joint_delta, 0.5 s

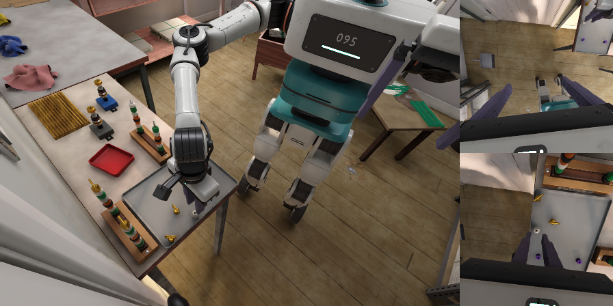R joints 84 22 -91 60 -94 84 53, 590 -167 74, 0 0 -100, -26 -97 0, 28. L joints 131 37 -94 99 126 -105 65, 380 159 394, 0 0 -100, 0 -100 0, 128. Torso joints 392. Base. Camera 802 10 667, -56 -25 -79, -49 87 8

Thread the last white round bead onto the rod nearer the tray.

R465490490479484462492500 B500500500
